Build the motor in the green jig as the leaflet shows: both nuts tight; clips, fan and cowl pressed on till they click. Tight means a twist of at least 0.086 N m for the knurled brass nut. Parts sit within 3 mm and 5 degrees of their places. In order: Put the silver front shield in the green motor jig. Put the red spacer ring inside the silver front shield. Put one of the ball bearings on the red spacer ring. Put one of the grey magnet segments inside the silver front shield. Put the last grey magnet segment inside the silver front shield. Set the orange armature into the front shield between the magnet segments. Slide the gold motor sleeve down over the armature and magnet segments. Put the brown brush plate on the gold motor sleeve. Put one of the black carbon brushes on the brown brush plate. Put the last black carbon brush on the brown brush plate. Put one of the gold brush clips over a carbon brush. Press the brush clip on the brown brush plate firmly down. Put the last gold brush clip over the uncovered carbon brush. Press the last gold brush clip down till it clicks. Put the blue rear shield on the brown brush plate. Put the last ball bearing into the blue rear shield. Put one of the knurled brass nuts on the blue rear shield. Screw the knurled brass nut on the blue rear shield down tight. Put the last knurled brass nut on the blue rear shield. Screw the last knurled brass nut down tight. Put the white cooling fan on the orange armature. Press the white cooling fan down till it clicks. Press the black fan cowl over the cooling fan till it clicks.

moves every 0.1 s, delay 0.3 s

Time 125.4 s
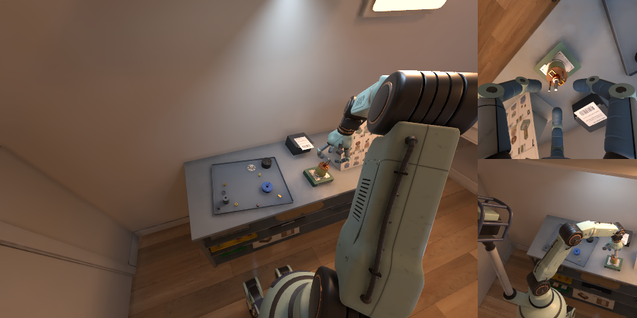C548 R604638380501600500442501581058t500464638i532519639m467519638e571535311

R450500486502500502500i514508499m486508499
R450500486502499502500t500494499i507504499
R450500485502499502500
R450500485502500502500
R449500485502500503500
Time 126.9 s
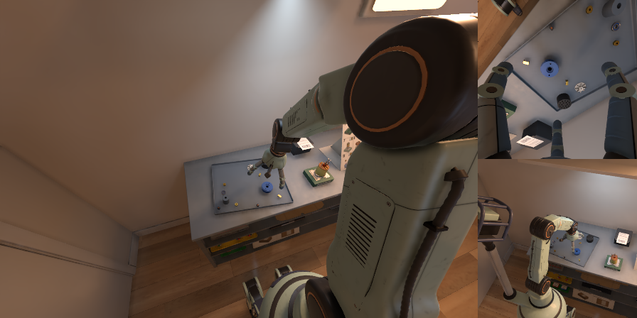C548 R529641357492599512442486580142t500418646i571541647m429541646e543517288

R484540496502500502500
R494532498
R499519499501500501500
R500508500
hold
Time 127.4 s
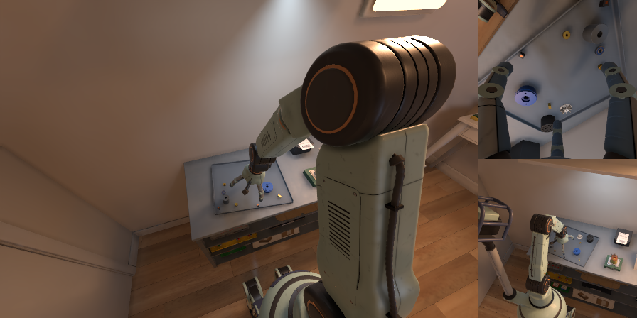C548 R511658352489598516442481579142t500418646i571541647m429541646e535523297

R500500500
hold
R500504500
R499511500
R499515501
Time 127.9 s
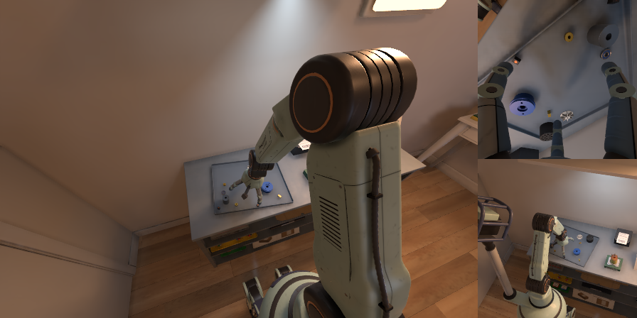C548 R511663352488598517442479579142t500418646i571541647m429541646e533526300

R500513501
R501508500
hold
R500501500
hold
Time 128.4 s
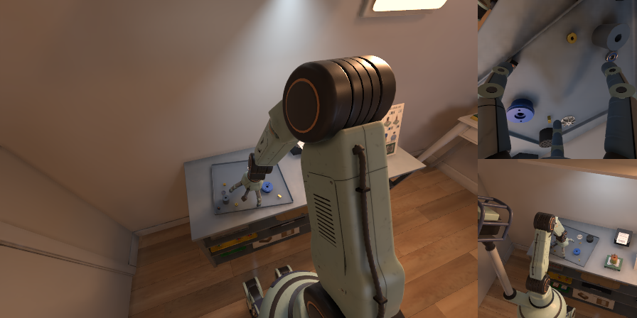C548 R511668352488598517442480579142t500418646i571541647m429541646e532529304

hold
R499501500t500501501
hold
R498501502
R497501504
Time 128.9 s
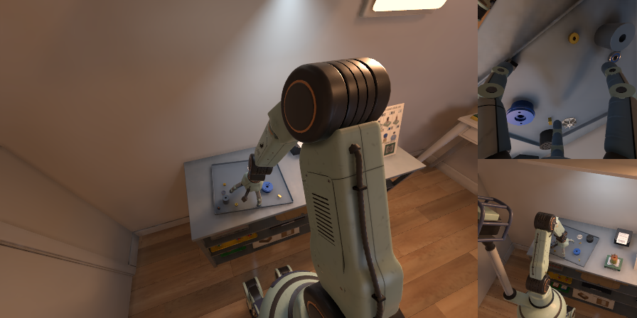C548 R511669352488598516442480579142t500418646i571541647m429541646e532530305

R497501505
R496501505501499501500
R496501504
R497501504t500503501
Rt500504501
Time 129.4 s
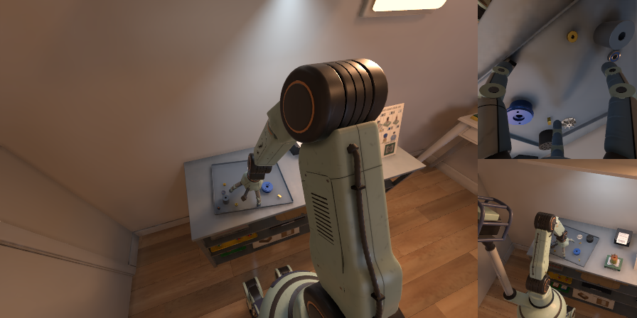C548 R510669353489598516442480579142t500417646i571541647m429541646e531530305

R498501502
Rt500504501
Rt500504501
R498500502t500505502
R497500504
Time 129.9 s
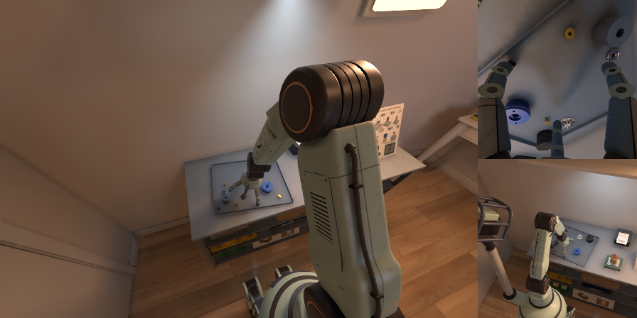C548 R510669354488598516442480579142t500416646i571541647m429541646e531531306

R495500507
R494501509
R494501510
R494501510
R494501509
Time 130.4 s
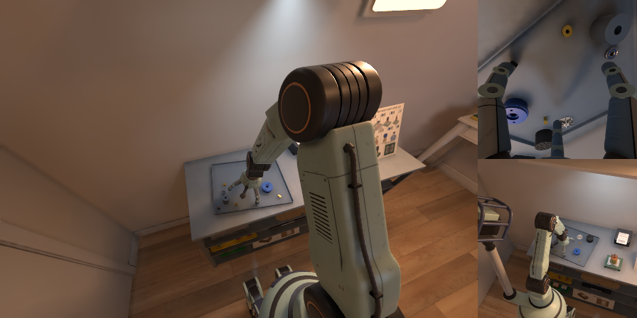C548 R509669356488598516441480579142t500419647i571541647m429541646e531531307

R493500510
R494501510t500502501
R495501509
R495501508
hold
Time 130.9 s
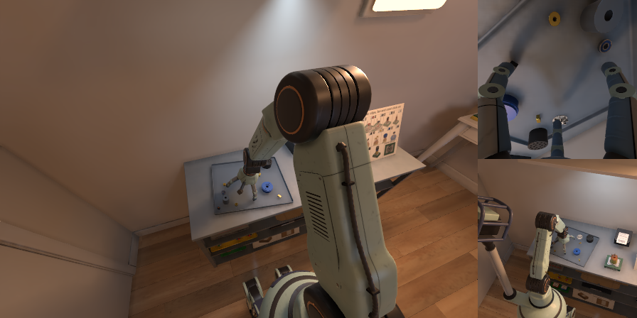C548 R506669360488598516441480579142t500419647i571541647m429541646e529533308

hold
hold
hold
R499500500
R499498500
R500496500t500502500
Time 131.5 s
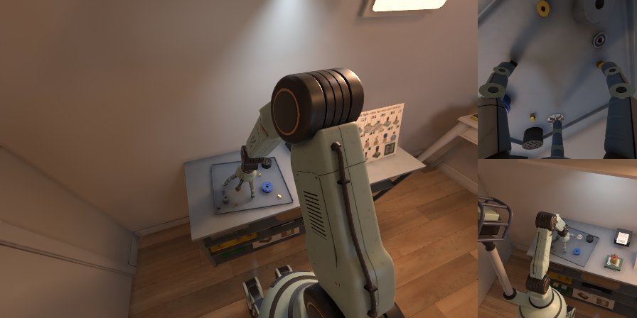C548 R504669363488598516442480579142t500418647i571541647m429541646e529534309

R500492500
R500488500t500498499
R500486500
R500488500
R500492501t500499500
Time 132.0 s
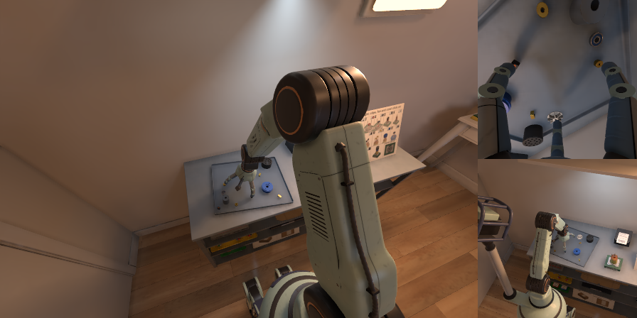C548 R504666363488598517442479579142t500421647i571541647m429541646e529533308

hold
R500500500
hold
R500499499
R498495495499502498500
R495492488498504496500
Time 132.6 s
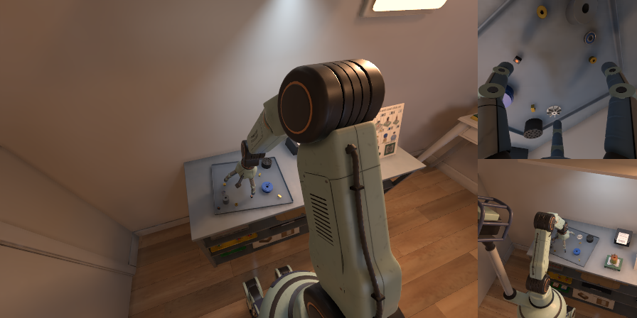C548 R504662363488598517442479579142t500418647i571541647m429541646e530530305

R491492475496505493500
R488495463494507490500
R486498457493508488500
R485500457493509488500
R486502457493509488500
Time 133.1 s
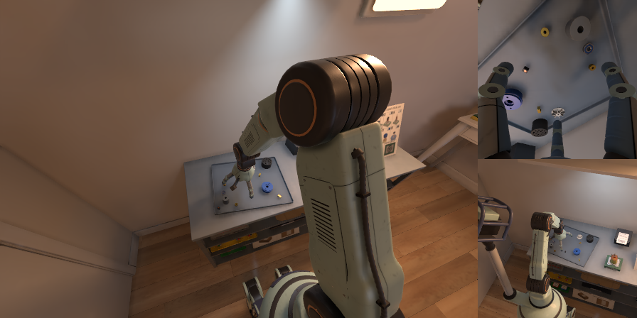C548 R502659355496599513445487583142t500418647i571541647m429541646e529528301

R487504460493508490500
R491509473494506493500
R495512487496503496500
R499509496
R500503499
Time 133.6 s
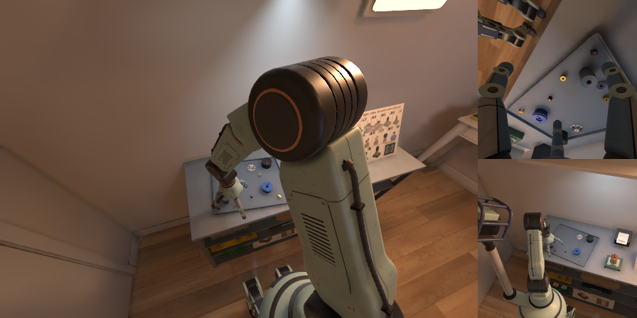C548 R496660332518598501458507590142t500418647i571541647m429541646e519527295

hold
hold
R501508501
R501515502
R501516501
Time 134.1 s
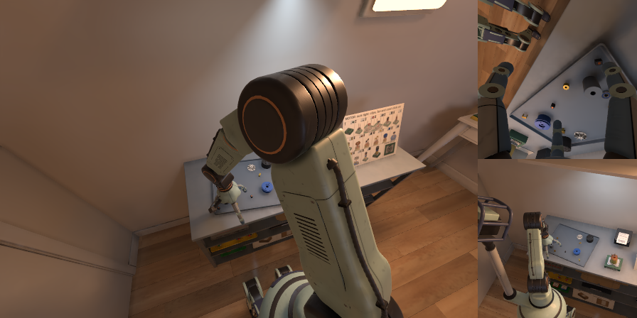C548 R495663330521598498460510591142t500418647i571541647m429541646e516529297

R500512500
R500506500
hold
hold
R501501500
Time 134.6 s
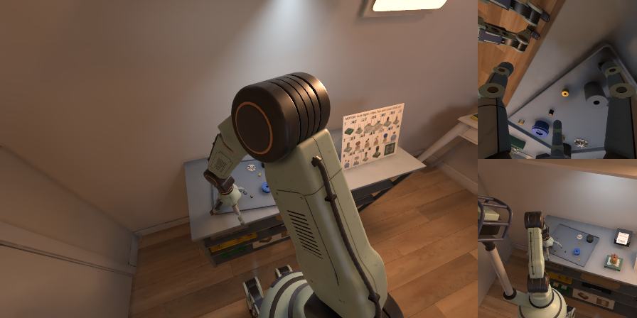C548 R495669331520598498460510591142t500418647i571541647m429541646e514533300

R502501501500499499500i499500500
R504501503500496499500
R506501506500492499500
R508501509500487499500
R509501511500484499500i497499501
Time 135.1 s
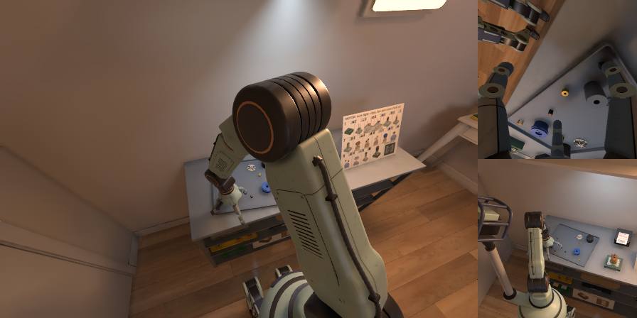C548 R496669331520598498458510590142t500418647i572541646m429541646e514533300

R508501512500483499500
R507500512500482499500i496498502
R506500511500483499500i496497502
R505500510501485499500i495497502
R504501508501488499500
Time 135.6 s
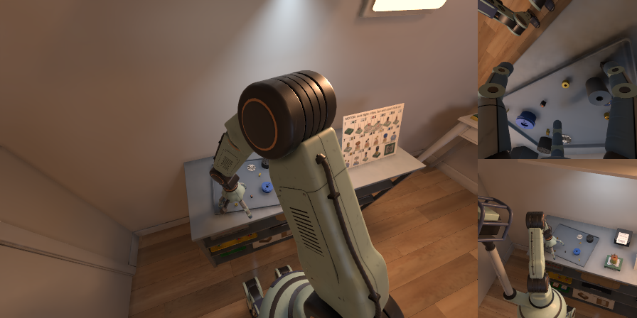C548 R499669337519598503436510576142t500418647i573543645m429541646e516533301

R502501506500492499500
R501501504500496499500i497498502
hold
hold
hold
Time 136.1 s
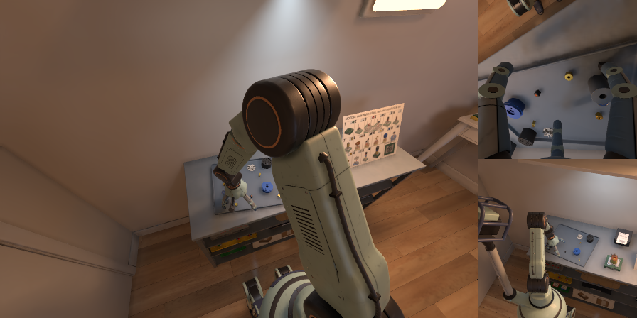C548 R501669341518598508421510560142t500418647i571541646m429541646e518532302

R501501502501497499500
R502501504501493499500i497497501
R503501507500489499500
R503501510500485498500
R502501512501483499500
R501501512501483499500
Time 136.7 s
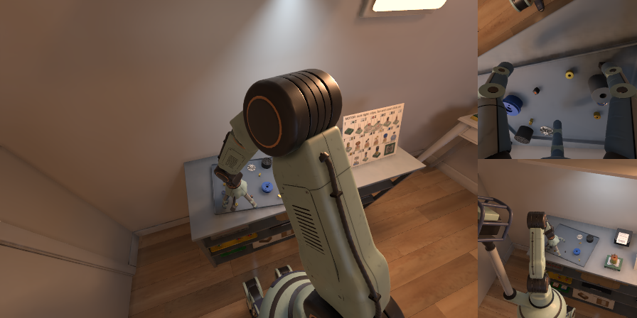C548 R501669342517598509417509556142t500418647i571541647m429541646e518532302

R501501512501482499500i497498502
R500501512501483499500
R499501512501483499500
R498501513501482499500
R497501514501482499500
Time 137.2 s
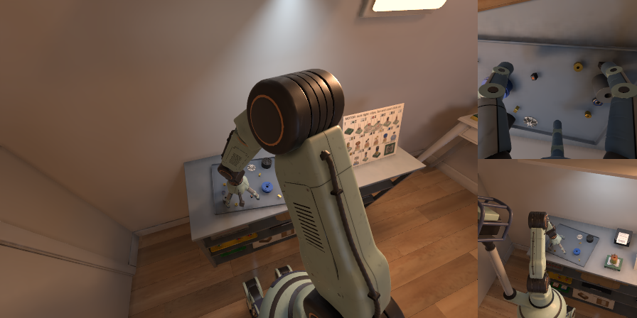C548 R502669348514598514405509528142t500418647i571541646m429541646e519533303

R496501513501484499500i495497502
R496501510501486499500
R496501508501489499500
R498501505501494499500i495497502
hold
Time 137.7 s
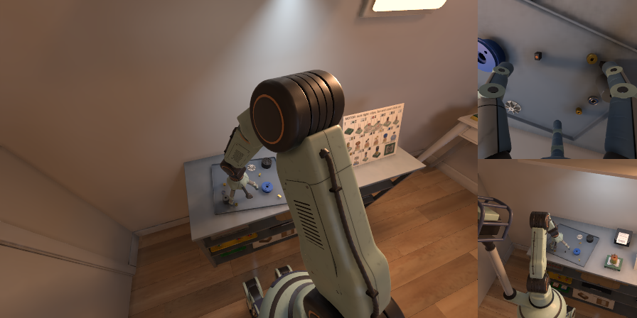C548 R500669355509598518400509497142t500418647i572542646m429541646e520534305

hold
R500501501
hold
R498501504501496500500
R497501507501492500500
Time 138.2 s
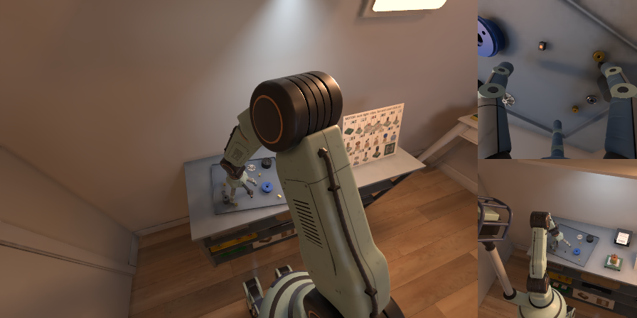C548 R499669356507598518401510486142t500418647i570541647m429541646e520534306

R499501509501493499500i497498502
R501501511501495499500
R503501513501497500500
R505501513
R506501513
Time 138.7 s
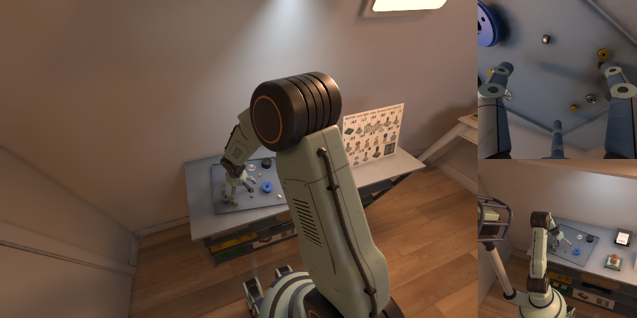C548 R498669359506598519403510478142t500418647i571541647m429541646e520535306

R506501513
R505501512
R504501511
R504501510
R504501509i495497502
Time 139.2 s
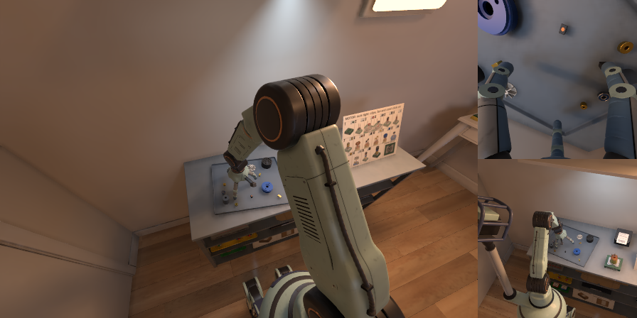C548 R501669365505598519403510476142t500418647i571541647m429541646e522537309

R503501506
hold
hold
Ri497498501
hold
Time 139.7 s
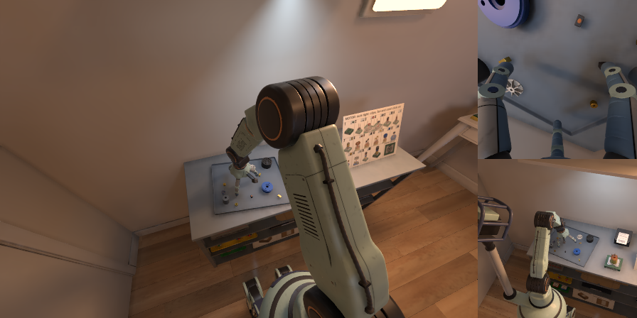C548 R502669369505598519403509476142t500418647i571541647m429541646e523538311

R500501501
hold
R501499501
R501496501i498499501
R500492501
R500489500i501501499
R500487500i503502499
R500488500
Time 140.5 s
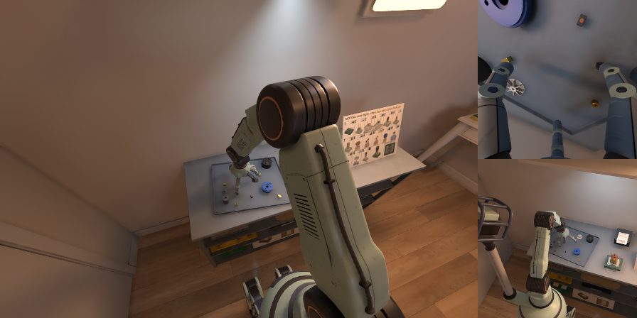C548 R503668370505598519403510476142t500418647i568539648m429541646e523537311

R500493500
hold
hold
hold
hold
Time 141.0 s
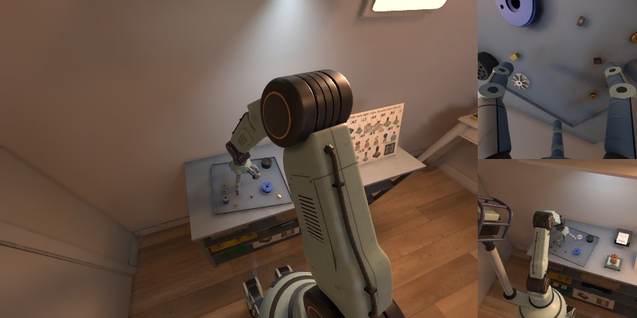C548 R503663370505598520403510476142t500418647i571541647m429541646e524534308

R502500496499506500500t500512500i489494500m511494500
R504500491498514501500
R507500486497522501500t500511499i491495499m510494499
R511500482496529502500t500507499i492495499m509494499
R512500480496533503500t500506500i491494500m510494500
R512500479496533503500t500505500i490494500m511494500
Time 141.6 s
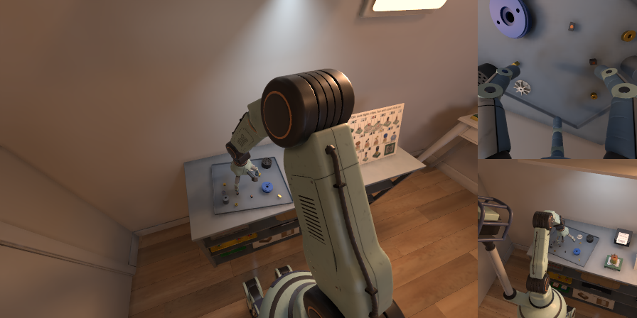C548 R504663367507598517401509490125t500429647i561536647m439535647e525534307

R512500480497533504500t500505500i490494500m512494500
R512501479497534504500t500507500i490494500m511494500
R512503480497533505500t500508500i490494500m511494498
R512506480498532505500t500509500i490494497m511494494
R511511483499532505500t500509500i490494493m510494490
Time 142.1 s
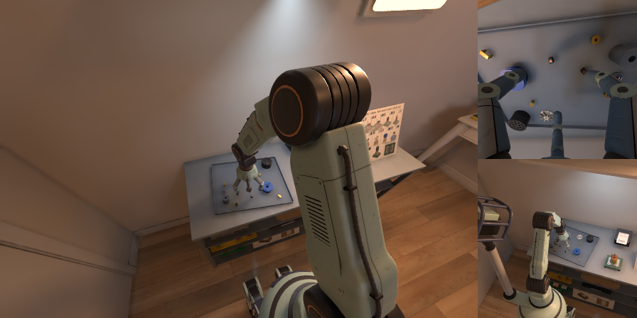C548 R511663356508600506413504549097t500438647i548527647m455526646e527531305

R508515487499530505500t500509500i490494489m511493489
R504518492499520503500t500511497i489494489m510494492
R502519497500509501500t500512493i490495493m509494496
R500512500t500512489i490495496m508495498
Rt500512489i492495498m505497499
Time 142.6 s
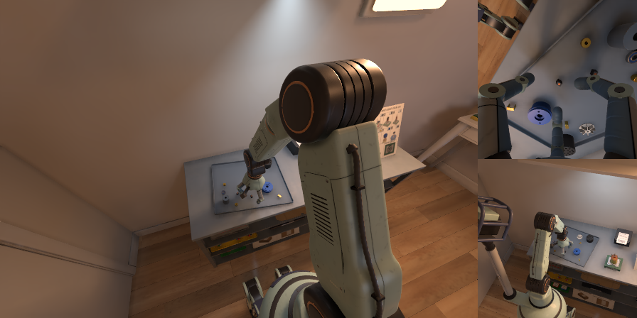C548 R516668347501600500454500589061t500452647i531518638m472516635e531530305

Rt500510493m505498500
Rt500507497i496497500m504498500
Rt500506499i496498500
Rt500505500
Rt500505500
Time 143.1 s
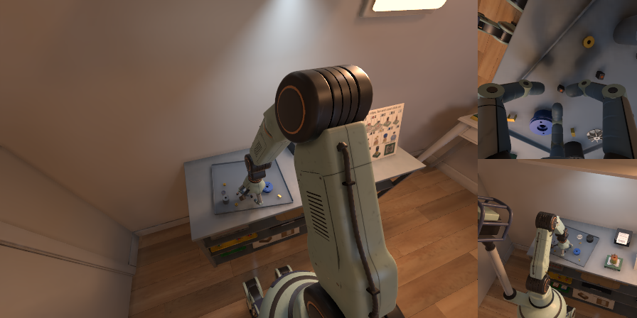C548 R516672347500600500458500591032t500471633i519511632m482511633e530533308

Rt500503499i499499499m502499499
Rt500504500i500500501m500500501
Rt500503498i496498498m504498498
Rt500503500i500500501m499500500
hold
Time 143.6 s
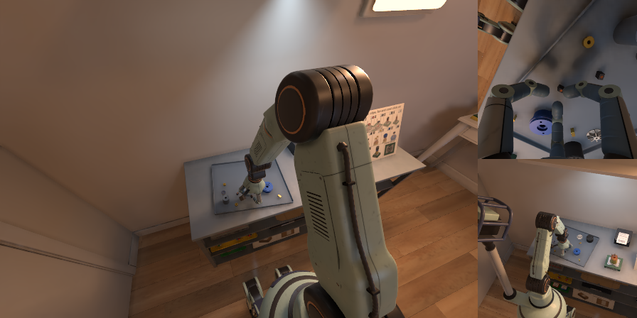C548 R516672347500600500457500591023t500478632i516509632m484509632e530533308

R500501500i502501501m498501501
R500507501
R500514501
R500515501
R500512501
R500506500
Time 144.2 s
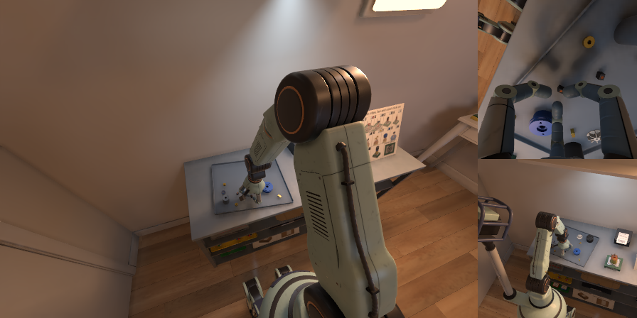C548 R516674347500600500457500591020t500482632i516509633m484509632e530534309

hold
hold
Rt500505500i496497500m504498500
hold
Rt500505500i495498500m504498500
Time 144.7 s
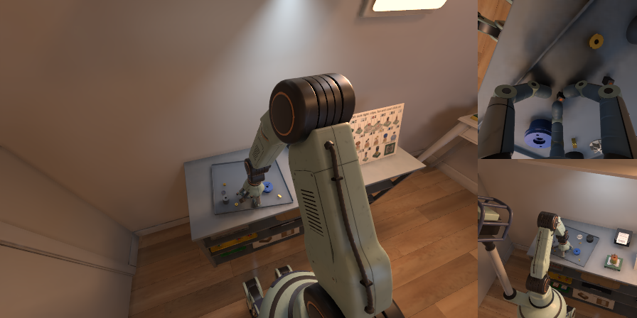C548 R516679347500600500457500591021t500482632i516509633m484509632e529537312

Rt500499500i499500500m501500500
Rt500502499i496498498m503498498
Rt500502500i498499500m502498500
Rt500502499i497498498m503498498
Rt500503498i494497496m506497496
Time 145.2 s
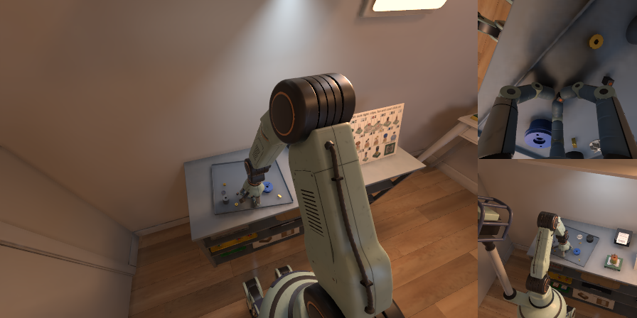C548 R516679347500600500457500591012t500486632i512507633m488507632e529537312

Rt500505496i491495493m509496493
Rt500504497m508496494
Rt500502499i492498495m507498496
hold
Rt500501500
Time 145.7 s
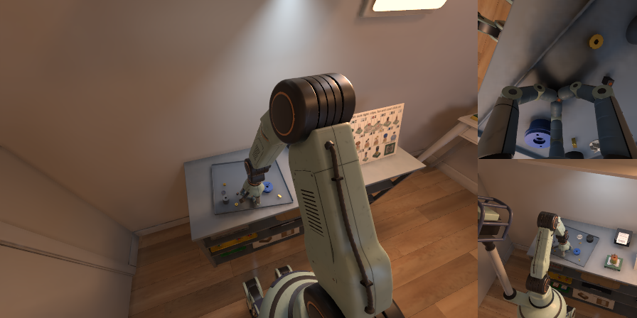C548 R516679347500600500457500591005t500491630i511504632m489504631e529537312

Rt500500499i493499496
R500498500t500499500m507499496
R500492500
R500488500
R500487499t500501500m507498496
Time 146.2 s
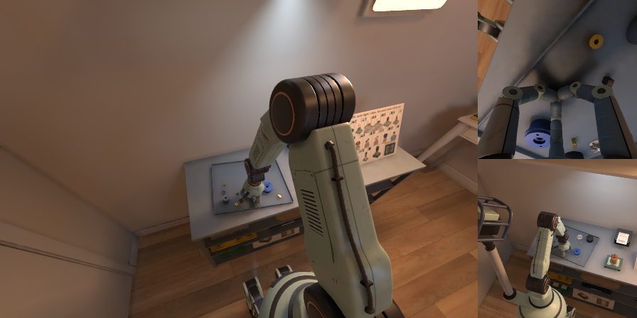C548 R516678347500600500457500591005t500491629i510503631m489504631e529537312

R500489500t500502499i493498495
R500494500
hold
R500500500499499500500t500501500i493499496m507499496
hold
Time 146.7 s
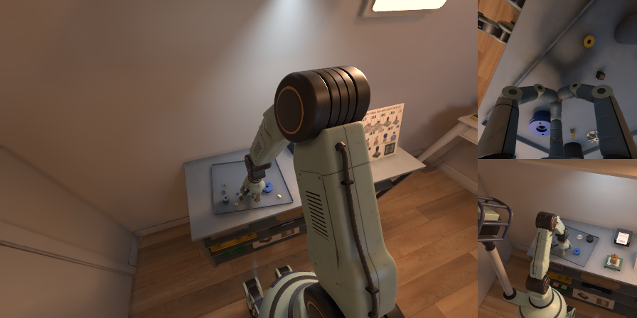C548 R516673347500600501457500591005t500491629i510503631m489504631e530533309

R500500500500500500500
Rt500495500
Rt500491504
Rt500491504
Rt500489507
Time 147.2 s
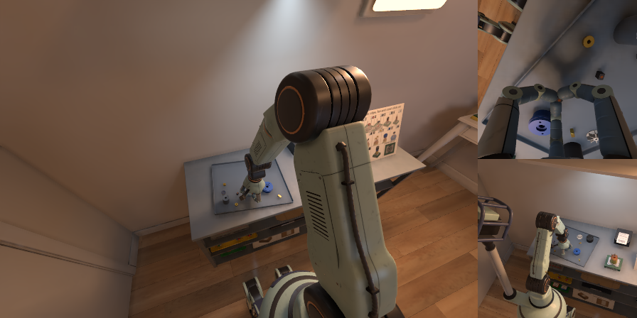C548 R516673347500600500457500590005t500491630i511503632m489504631e530533308

Rt500488506
Rt500488506
Rt500487505
Rt500487504
hold
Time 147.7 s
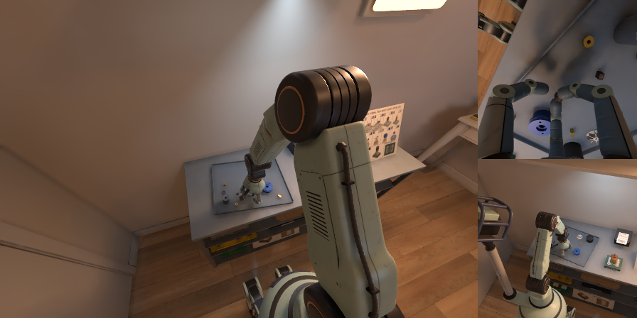C548 R516673347500600500457500590016t500474638i511503631m489504631e530533308

hold
Rt500486502
Rt500486502
Rt500486502
Rt500487501
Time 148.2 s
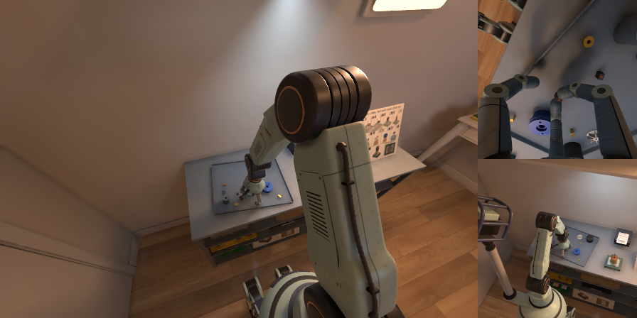C548 R516673347500600500457500590026t500459643i511503631m489504631e530533308

Rt500488500i494500496m506499496
Rt500490500
hold
hold
hold
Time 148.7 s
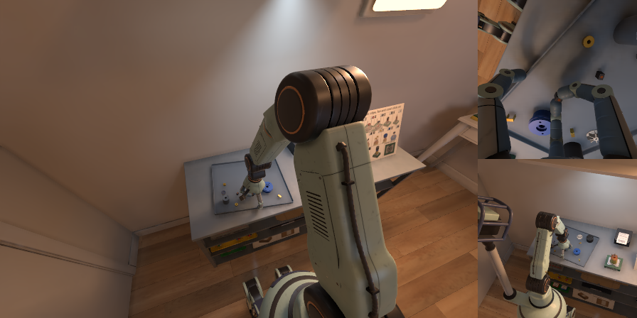C548 R516673347500600500457500590041t500436645i511503631m489504631e530533308

hold
R501490501500501501500
R502478501
R507465502500502502500
R514456505500503502500
R523456509500504502500
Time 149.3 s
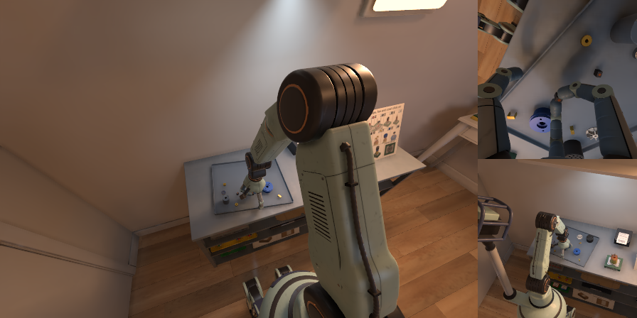C548 R516670347499600500458500591044t500433645i511503631m489504631e531532307

R531460512500504502500
R539467515499504502500
R544475517499504502500
R547482519500504502500
R548488519500504502500
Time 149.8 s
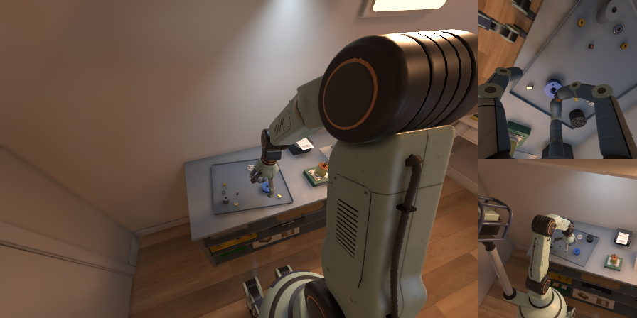C548 R527648352495600501463498593044t500432645i511503631m489504631e540521295

R551492520500504501500
R551496520500503501500
R551498520500503502500
R550500519501504502500
R551500519501504501500
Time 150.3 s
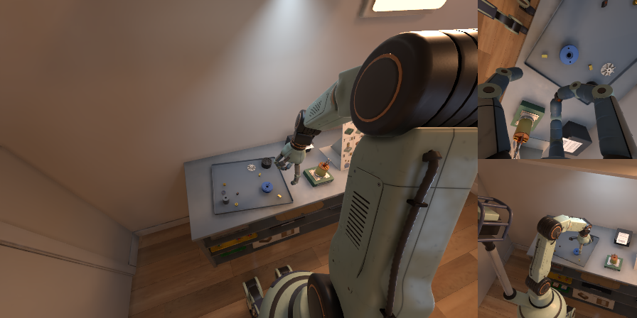C548 R553640362490600501470497595044t500433645i511503631m489504631e550521295

R550500519500504501500
R550501520500504502500
R550501520501504502500
R550504519501504502500
R547508518501503501500
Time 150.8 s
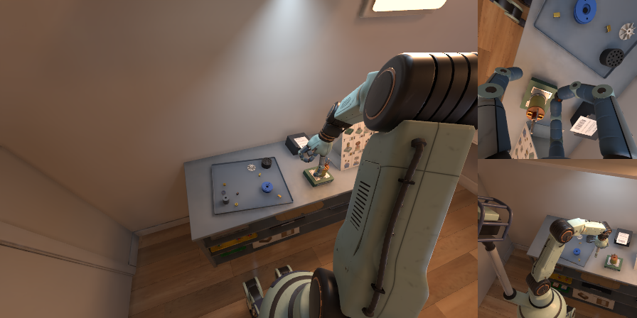C548 R581639374486599501477495597044t500432645i511503631m489504631e562527304

R533520513501502501500
R518529507501502500500
R506527503
R501519501
R499510500
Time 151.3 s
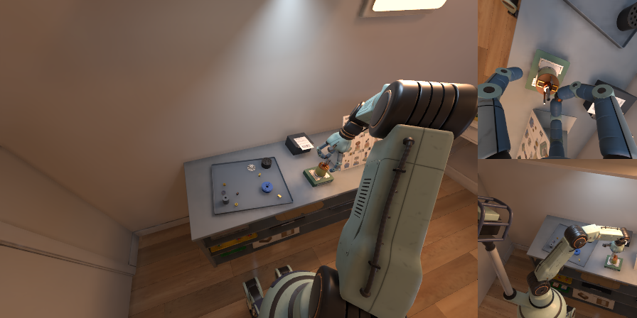C548 R603646383482598503483494598044t500433645i511503631m489504631e576540314

hold
hold
hold
R501501499501500500500
R501501498
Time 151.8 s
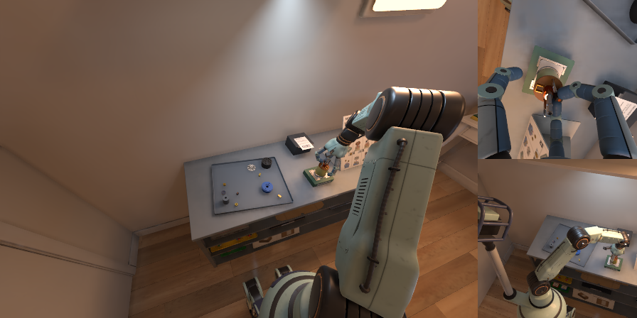C548 R604653383483598504483493598044t500433645i511503631m489504631e578544317

R500501498
R500502500
R500502500
R500502500
hold
R501501501
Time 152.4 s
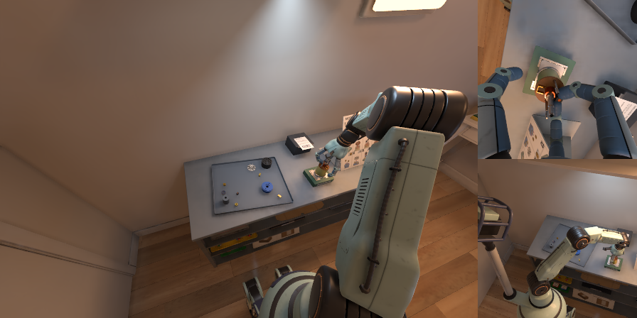C548 R604653383483598505483492598044t500432645i511503631m489504631e579544317

R502501501
R502501500500499500500
R501500500501495498500
R500500500502493497500
R499500500501503496500
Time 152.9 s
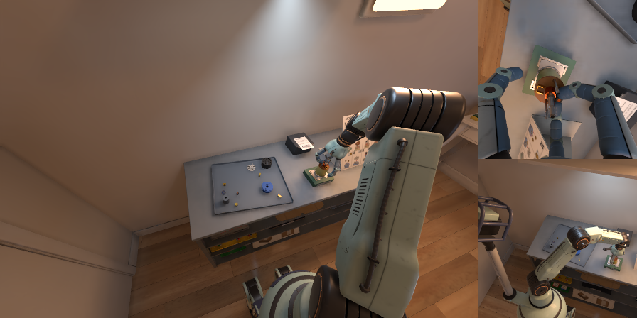C548 R604654383483598505483492598044t500433645i511503631m489504631e579544317

R499500500501514495500
R498500500502508494500
R498501499502496494500
R499501500502494494500
R500501500501498495500
